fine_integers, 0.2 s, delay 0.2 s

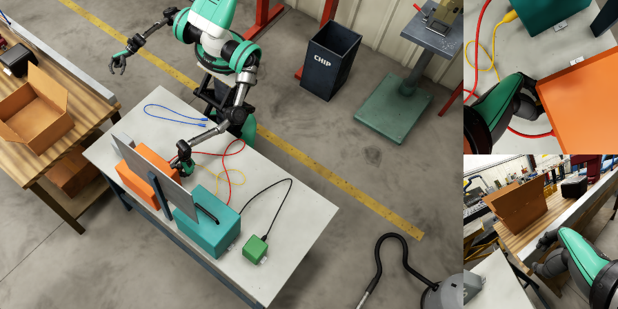R 441 -405 195, 71 41 -57, 50 -87 0, 32, tips 15 23 125, 24 70 125, 6 71 125, -10 40 66, -21 39 60. L 645 248 65, 22 -56 -80, 9 -80 59, 11, tips 13 -34 124, 23 -58 124, 6 -61 125, -10 -43 55, -22 -42 50. Base. Camera 1189 1076 1936, -37 -32 -87, -63 77 -1
44099,-40528,19510,-25049,-6720,-13100,3240,1459,2310,12458,2362,7016,12514,647,7085,12550,-997,4024,6606,-2148,3897,5958,64515,24805,6549,25014,2037,2364,1056,1253,-3408,12354,2308,-5813,12434,615,-6115,12500,-1036,-4308,5546,-2202,-4197,5048,0,0,0

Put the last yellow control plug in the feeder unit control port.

44309,-40543,19405,-25059,-6715,-13070,3214,1472,2313,12460,2339,6998,12515,649,7079,12551,-1007,4047,6556,-2095,3909,5889,61555,24605,6305,24986,2054,2443,0,2196,-5821,11412,2180,-4848,12091,509,-4602,11786,-1059,-4286,5545,-2132,-4114,5110,47,-7,-11
